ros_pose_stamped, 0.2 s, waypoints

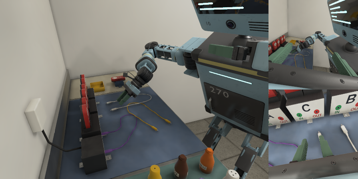R 457 -421 65, 74 -17 -65, -22 -97 1, 33. L 407 109 437, -30 -95 -7, -95 30 -4, 110. Base. Camera 821 298 527, -49 -75 -44, -83 56 -5
right_pose: {position: {x: 0.4574, y: -0.4207, z: 0.0648}, orientation: {x: 0.902, y: -0.101, z: 0.417, w: 0.050}}
right_gripper: {position: 0.0325}
left_pose: {position: {x: 0.4070, y: 0.1086, z: 0.4374}, orientation: {x: 0.420, y: -0.598, z: 0.414, w: 0.542}}
left_gripper: {position: 0.1100}
base: {forward: 0.0000, left: 0.0000, turn_left: 0.000}

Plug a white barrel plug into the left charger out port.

right_pose: {position: {x: 0.4431, y: -0.4383, z: 0.0628}, orientation: {x: 0.903, y: -0.098, z: 0.416, w: 0.048}}
left_pose: {position: {x: 0.4072, y: 0.1087, z: 0.4373}, orientation: {x: 0.421, y: -0.598, z: 0.414, w: 0.542}}
base: {forward: 0.0001, left: 0.0000, turn_left: 0.000}
